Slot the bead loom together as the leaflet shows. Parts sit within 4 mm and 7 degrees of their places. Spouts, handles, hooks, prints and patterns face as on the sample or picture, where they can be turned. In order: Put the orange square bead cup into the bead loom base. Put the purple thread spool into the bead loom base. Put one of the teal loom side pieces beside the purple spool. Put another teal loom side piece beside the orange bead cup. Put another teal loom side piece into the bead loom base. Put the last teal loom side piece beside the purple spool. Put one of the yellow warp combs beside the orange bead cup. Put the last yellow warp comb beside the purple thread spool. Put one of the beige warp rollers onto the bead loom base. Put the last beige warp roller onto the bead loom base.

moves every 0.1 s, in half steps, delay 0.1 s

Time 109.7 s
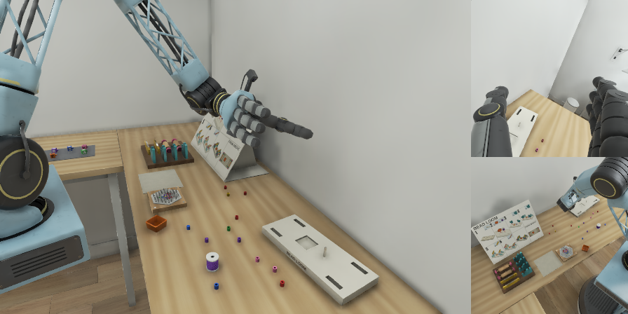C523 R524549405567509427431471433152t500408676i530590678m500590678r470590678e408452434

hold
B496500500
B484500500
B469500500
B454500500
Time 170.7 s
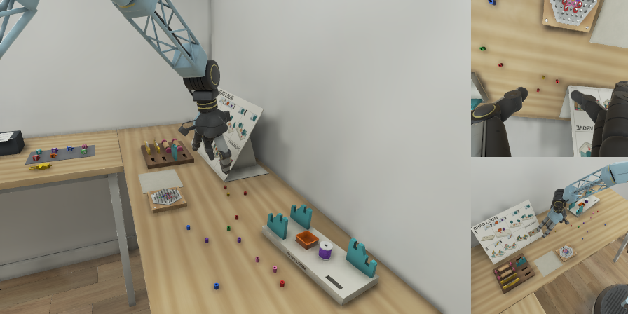C523 R484598474515598510453499588083t500446676i530621660m500552678r470625657e428466382

R425496607497502506500
R427496607497502508500i500503497
R425496607499502508500
R423496607499504506500i500503497
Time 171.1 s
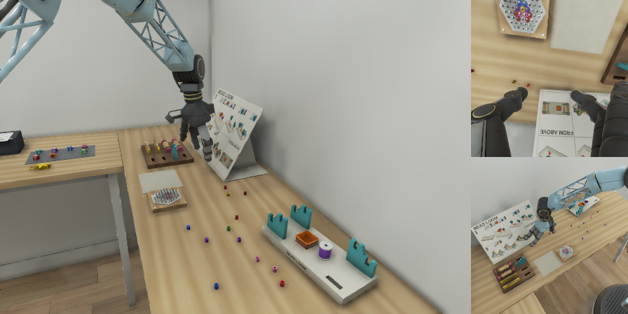C523 R467597499510599506456499590083t500446676i530619662m500552678r470625657e426473401

R425496607497504506500i500503497
R425498607497502506500i500503497
R427498607497502506500i500503497
R427498605499502506500i500503497
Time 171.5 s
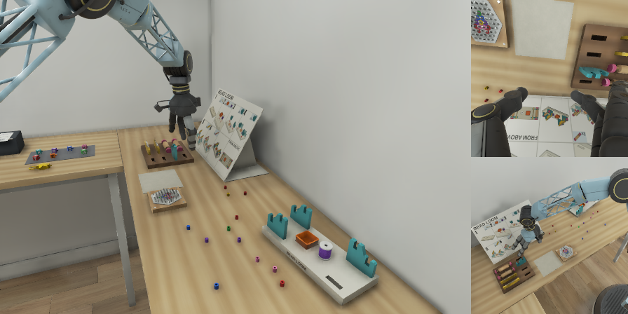C523 R452596520506600503458500591083t500446676i530617663m500552678r470625657e422482418

R428506599499502506500
R439518586499502506500i500505496
R459528558499502506500i500506495
R481530530498502504500i500506495
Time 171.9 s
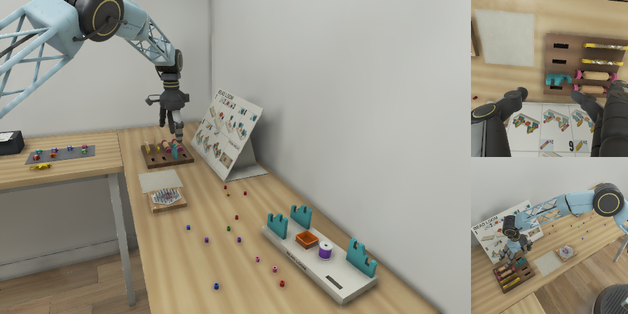C523 R439598537502600501459500591083t500446676i530616664m500552678r470625657e418490429

R497520506i500505496
Ri500505496
R500500498i500504496
hold
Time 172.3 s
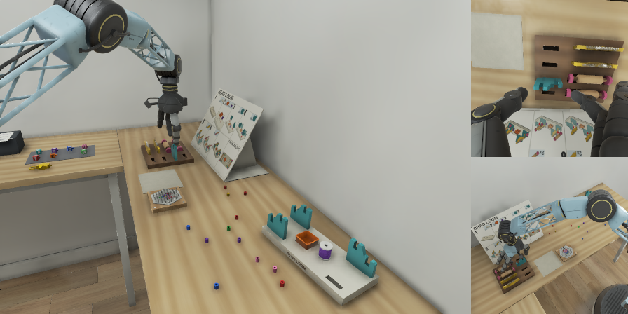C523 R437602541500600500460500592083t500446676i530623659m500552678r470625657e418495433

Ri500503497
R502508500i500503497
R504526500
R504542500502502500500
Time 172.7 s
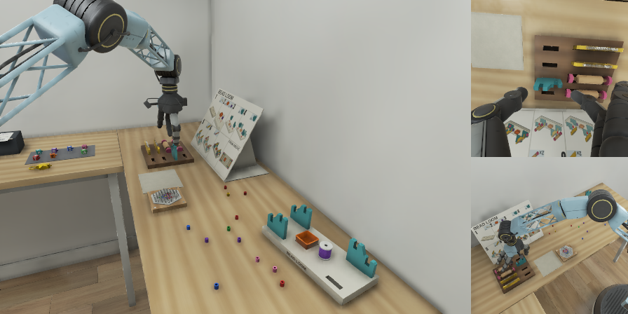C523 R437602541500600500460500592083t500446676i530621660m500552678r470625657e418495434

R502548500i500503497
R502544500
R500540500i500503497
R500528500i500503497
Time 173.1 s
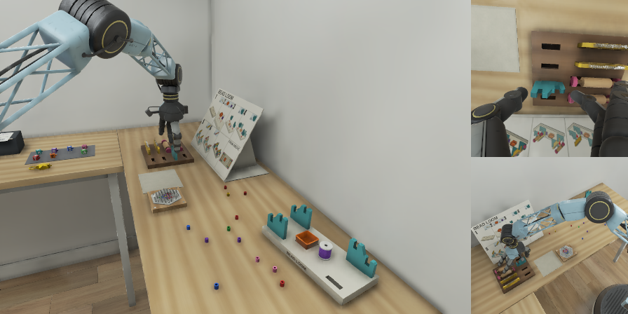C523 R437612541500600501461500592083t500446676i530619662m500552678r470625657e420499435

R500514498i500503497
Ri500507494
R500500500
Ri500508493
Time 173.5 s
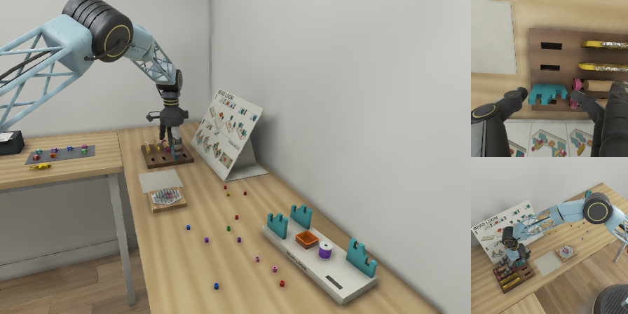C523 R437615541500600501461499592083t500446676i530618663m500552678r470625657e420500436

Rt500502500i500503497m500498500
R500500500t500505500m500495500
R498502500
Rt500505500m500495500
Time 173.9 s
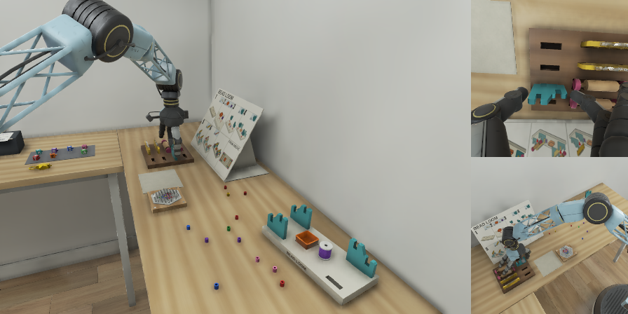C523 R437615541500600501461499592079t500447676i530625657m500550678r470625657e420500436

Rt500505500m500495500
Rt500505500m500495500
Rt500505500m500495500
Rt500499500m500500501
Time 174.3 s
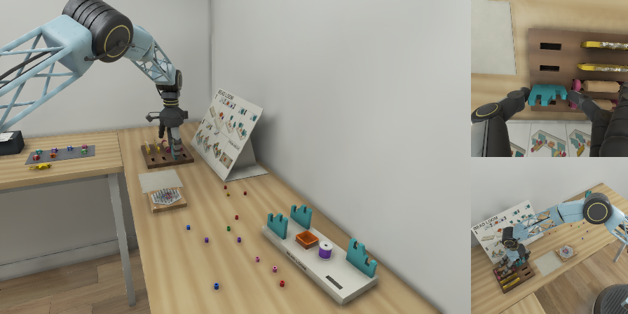C523 R437615541500600501461499592067t500453676i530625657m500544678r470625657e420500436

Rt500508499i500497503m500488498r500497503
R502486498t500517497i500493506m500475494r500494505
R502472496500498500500t500524495i500493506m500465490r500493506
R507458485500494500500i500492506m500467491r500492506
R511458469500486500500t500524495i500492506m500465491r500492506
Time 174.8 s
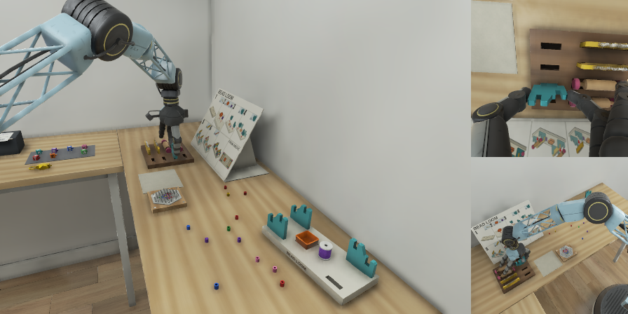C523 R437613541500600501461499592064t500455676i530619662m500542677r470620661e420499435

R528462435500470500500i500492506r500492506
R538470402500456500500i500492505r500492505
R550480379498448500500i500492505m500465490r500492505
R549488373498442500500i500492505r500492505
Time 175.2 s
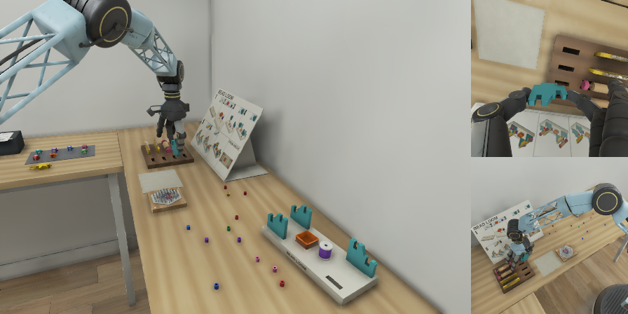C523 R442606530501600501444499583063t500455676i530610668m500542678r470610668e424490424

R551492371498440500500i500492505r500492505
R551492369498438500500r500492504
R551490369498438500500
R551490371498440500500r500495502
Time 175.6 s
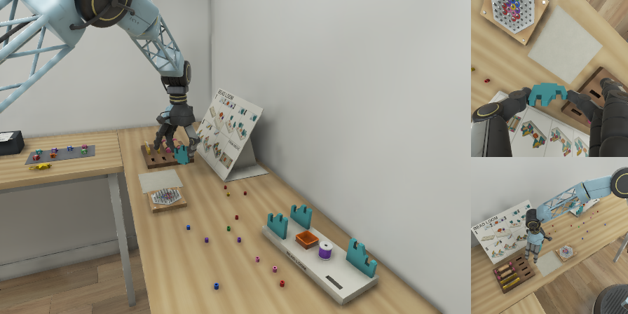C523 R452603504501600501415500553063t500455676i530601674m500542678r470600674e432480403

R553490371498440500500
R555492375498440500500
R559494376498440500500
R564494378498440500500
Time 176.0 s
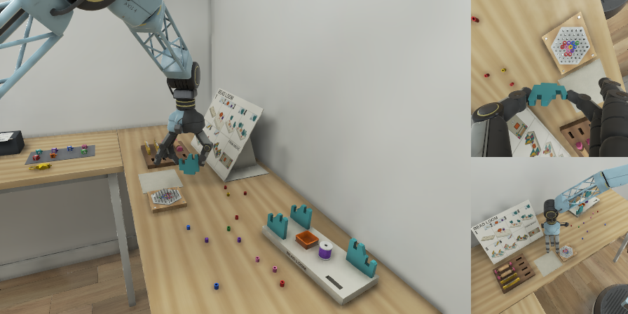C523 R464601475501600501400501507063t500455676i530599675m500542678r470596676e439474375

R568492378498438500500
R570492379498438500500
R574494383498438500500
R576494387498438500500
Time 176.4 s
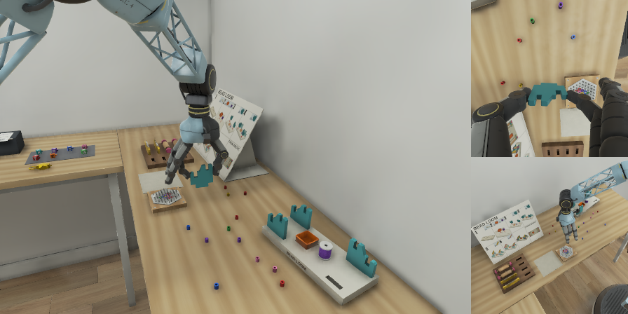C523 R476600454501600501405501469063t500455676i530599675m500542678r470596676e442474358

R581496389498436500500
R585496390498436500500
R589496392498436500500
R589496396500436500500
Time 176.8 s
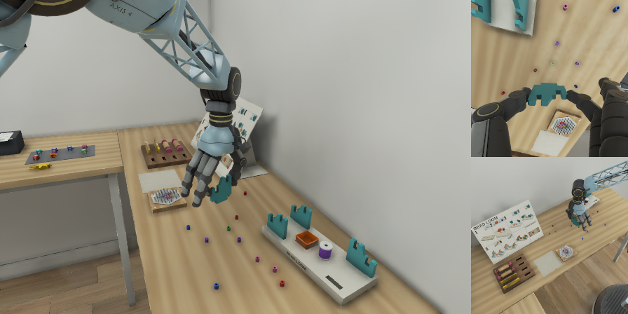C523 R492599431500600500428500431063t500455676i530599675m500542678r470596676e446478338

R594498399500436500500
R596498401498436498500
R598498405498436498500
R598498407498438498500
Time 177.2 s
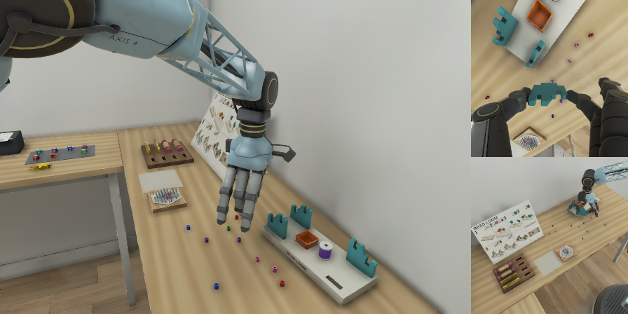C523 R511598410500600500465500406063t500455676i530599675m500542678r470596676e451488321

R600498407500438498500
R600500407500440500500
R600504407500444500500
R601510411498446498500
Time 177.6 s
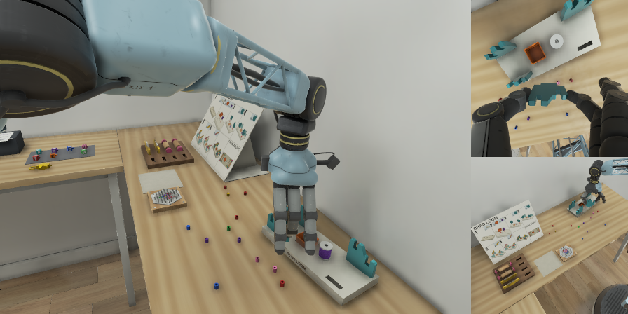C523 R534598389499600500514500401063t500455676i530599675m500542678r470596676e456503308

R593524418498444498500
R580536431498444498500
R554544457500462498500
R528540481
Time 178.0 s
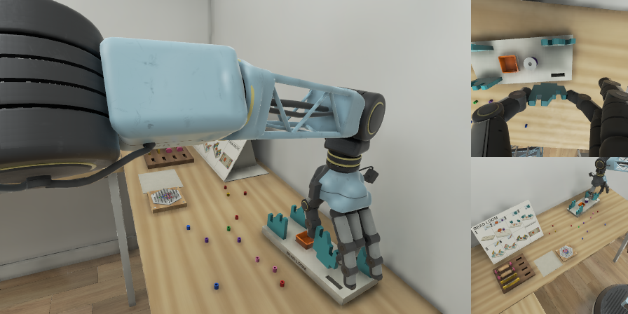C523 R552603373499600499550500413063t500455676i530599675m500542678r470596676e461516305

R508524497
hold
hold
hold
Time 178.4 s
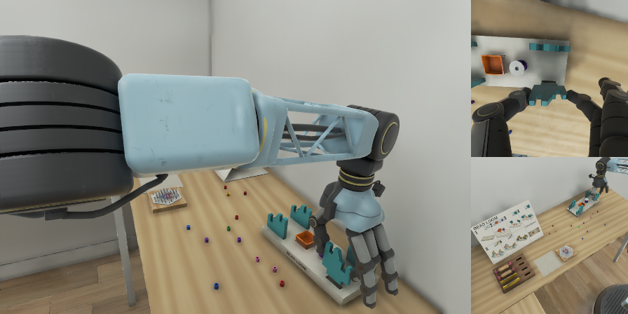C523 R554608371500600499552500415063t500455676i530599675m500542678r470596676e462517305

hold
R502508502498500498500
R502516502
R500520504
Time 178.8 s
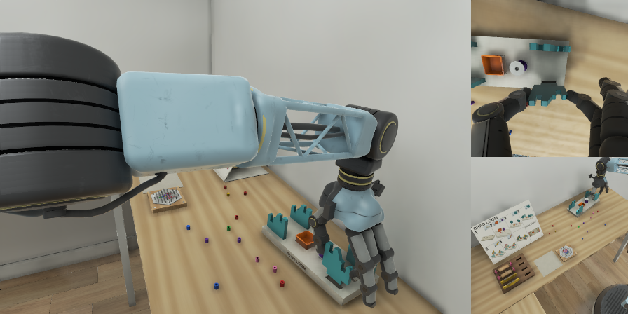C523 R554608371500600499552499415063t500455676i530599675m500542678r470596676e462517306

R500516502498500500500
R500512500
R500510500
R500514500
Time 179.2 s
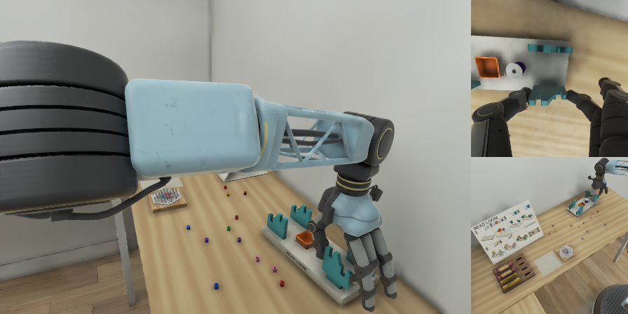C523 R554611372501600497552497415063t500455676i530599675m500542678r470596676e462518306

R500518500
R500518500
R498522498
R500524500
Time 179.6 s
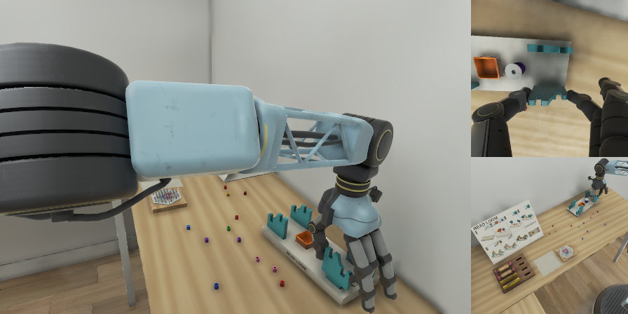C523 R554612372501600497552497415063t500455675i530599675m500542677r470596676e463519306

R500526500
R500526500
R498526498
hold
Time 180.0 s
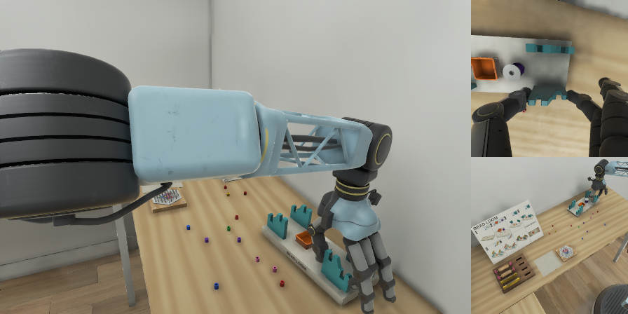C523 R554614372501600497552497415063t500455675i530599675m500542677r470596676e463520306

hold
R500518500
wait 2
R500508500t500512498m500482497
R500502500500500500500t500499500m500499500
R500500502m500500501
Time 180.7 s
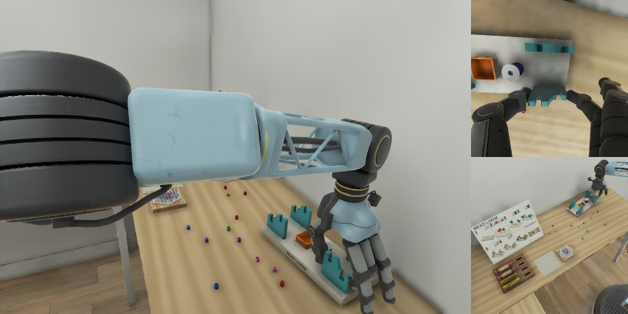C523 R554614372501600497552497415063t500455675i530599675m500542677r470596676e463520306

Rm500501500
Rt500500499
Rt500499500
Rt500495500i500502499m500504500r500502499
R500498500t500491500i500513492m500509500r500514492
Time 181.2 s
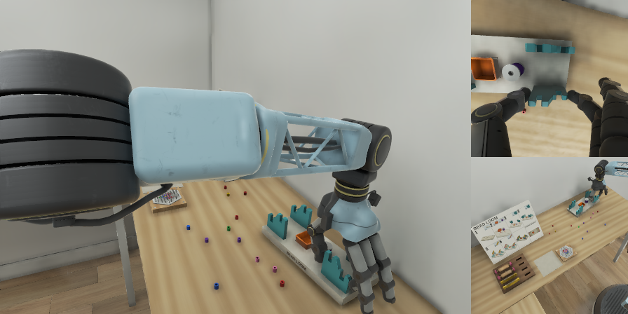C523 R554614372501600497552497415070t500452675i530600675m500545678r470596676e463520306

R500480500t500489500i500519488m500512500r500520488
R498458500t500489500i500518488m500512500r500520488
R496436502500500498500t500489500i500511491m500511500r500515489
R491430511t500489500i500507494m500510500r500509493
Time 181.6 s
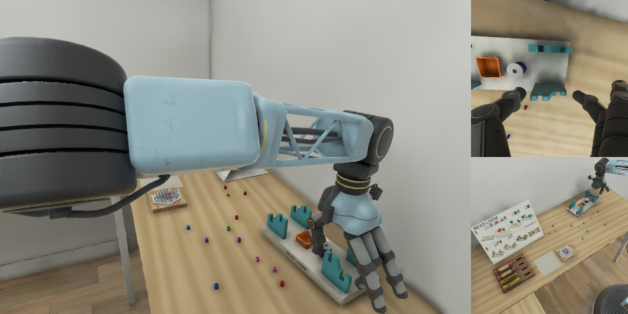C523 R554609372501600498552497415093t500441675i530619662m500558678r470618663e462518306

R468434543500502498500t500488500m500510500r500504496
R444446577t500489500i500503497m500511500r500503497
R424466601502502500500t500492500i500505496r500505496
R421484609502502500500m500504500
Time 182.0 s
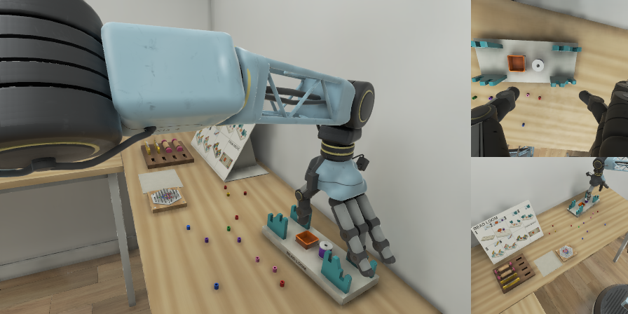C523 R544596385503600498551496414121t500427676i530620661m500572678r470620661e458507310

R419500611502502500500
R417504612502502500500r500504496
R417504612502502500500
R417504610502502500500e506486546
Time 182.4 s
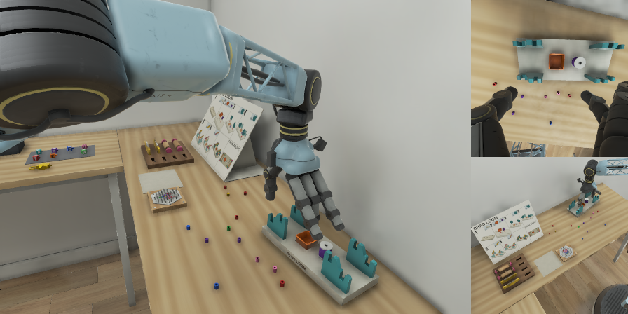C523 R528596407504600498549497413123t500426676i530623658m500573678r470622659e458501318

R417506612r500504496
R417506610502502498500r500503497
R419504611
R417504612504502498500
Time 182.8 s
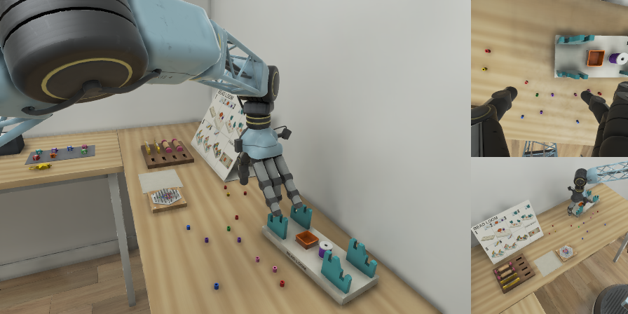C523 R513597427506600499548496412124t500425676i530623658m500573678r470621660e459499326

R419506611
R417504610r500503497
R417504612502502500500
R419504609
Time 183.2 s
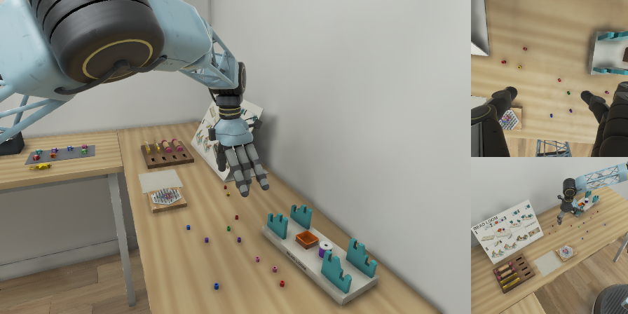C523 R496598450507600500547497412124t500425676i530623658m500573678r470620661e460496341

R419504609502502498500r500503497
R419504609504502498500
R417506612r500503497
R417504610r500503497e494512593
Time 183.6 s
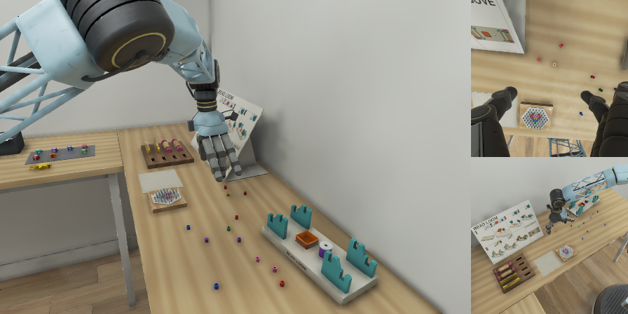C523 R478599475508600501545497411124t500425676i530623658m500573678r470618663e458495365

R417506612502502498500r500503497e490514597
R419504609r500503497
R419504609504502498500
R419504609r500505496
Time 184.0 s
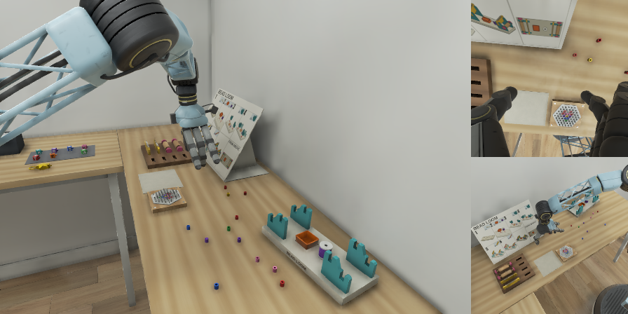C523 R463600494509600501544497410124t500425676i530623658m500573678r470616665e456497380

R417506612504502498500r500506495
R415504612r500506495
R417504610502502498500r500505496
R419504607502502498500r500505496
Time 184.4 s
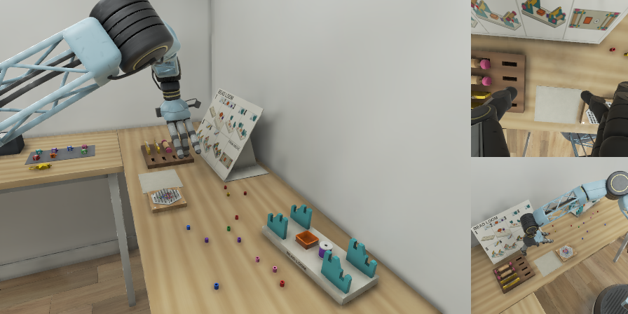C523 R444601520510599502543498410124t500425676i530623658m500573678r470620661e448502407

R419506609504502498500r500504496
R417504612504502498500
R417504610504502498500r500503497
R419506609r500503497
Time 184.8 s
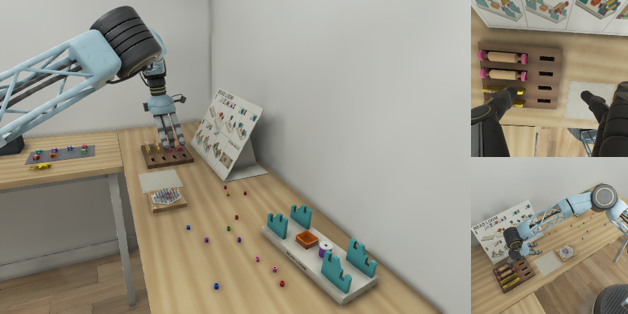C523 R430602539511599503541498409124t500425676i530623658m500573678r470621661e439507423

R423514605504502498500
R432522594
R453532564504502498500r500503497
R477532532
